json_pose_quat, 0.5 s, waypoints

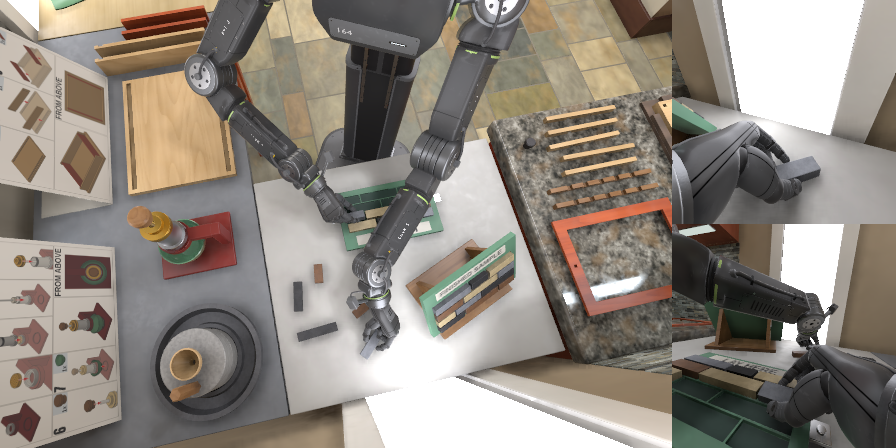R 423 56 28, -9 70 -70, 83 45 34, 11, tips 13 23 105, 13 56 106, 5 37 53, -8 35 47, -18 35 43. L 720 189 15, 64 -18 -75, -31 -95 -3, 12, tips 13 -21 105, 13 -56 106, 5 -37 62, -8 -34 56, -18 -33 50. Base. Camera 718 96 938, -27 -8 -96, -29 96 0
{"right": {"position": [0.423, 0.056, 0.028], "rotation": [0.218, -0.418, -0.823, -0.316], "gripper": 0.011, "thumb": [0.013, 0.023, 0.105], "index": [0.013, 0.056, 0.106], "middle": [0.005, 0.037, 0.053], "ring": [-0.008, 0.035, 0.047], "little": [-0.018, 0.035, 0.043]}, "left": {"position": [0.720, 0.189, 0.015], "rotation": [0.040, 0.922, -0.152, 0.354], "gripper": 0.012, "thumb": [0.013, -0.021, 0.105], "index": [0.013, -0.056, 0.106], "middle": [0.005, -0.037, 0.062], "ring": [-0.008, -0.034, 0.056], "little": [-0.018, -0.033, 0.050]}, "base": [0.000, 0.000, 0.000]}

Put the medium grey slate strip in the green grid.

{"right": {"gripper": 0.020, "thumb": [0.013, 0.018, 0.105], "index": [0.013, 0.063, 0.106], "middle": [0.005, 0.037, 0.059], "ring": [-0.008, 0.034, 0.052], "little": [-0.018, 0.034, 0.047]}, "left": {"gripper": 0.000, "thumb": [0.014, -0.035, 0.101], "index": [0.015, -0.043, 0.102], "middle": [0.005, -0.037, 0.058], "ring": [-0.008, -0.034, 0.052], "little": [-0.017, -0.033, 0.047]}}
